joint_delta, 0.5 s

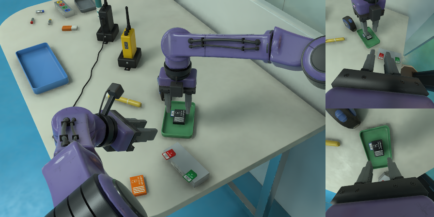R joints 106 7 46 42 -19 -92 -81, 664 -151 76, -1 0 -100, -75 -66 1, 43. L joints 125 8 23 73 55 -64 92, 606 7 146, 1 -80 -60, -100 -2 0, 29. Torso joints 714. Camera 133 331 771, 56 -45 -70, -65 -76 -4

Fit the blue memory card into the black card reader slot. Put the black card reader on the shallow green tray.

R529496506486533447515500
